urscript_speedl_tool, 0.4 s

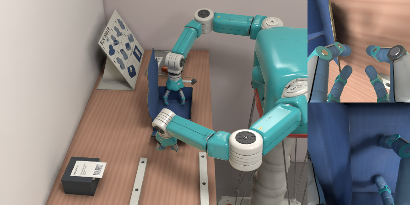R 60 1022 1463, 0 100 3, -78 2 -62, 80, tips 0 -47 123, 47 0 123, 0 47 123, -47 0 123. L 18 956 1078, 5 87 49, 63 35 -69, 34, tips 0 24 123, 24 0 123, 0 -24 123, -24 0 123. Base. Camera 1928, -2 58 82, 100 4 0

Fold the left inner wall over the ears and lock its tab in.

speedl(in_tool([0.000, 0.000, -0.001, 0.00, 0.00, 0.00]), a=5) # right
rq_move(89) # right
set_thumb([0.000, 0.000, 0.000]) # right
set_index([0.000, 0.000, 0.000]) # right
set_middle([0.000, 0.000, 0.000]) # right
set_ring([0.000, 0.000, 0.000]) # right
speedl(in_tool([-0.025, 0.024, 0.062, 0.03, 0.04, 0.00]), a=5) # left
rq_move(186) # left
set_thumb([0.000, 0.000, 0.000]) # left
set_index([0.000, 0.000, 0.000]) # left
set_middle([0.000, 0.000, 0.000]) # left
set_ring([0.000, 0.000, 0.000]) # left
set_base([0.000, 0.000, 0.000])
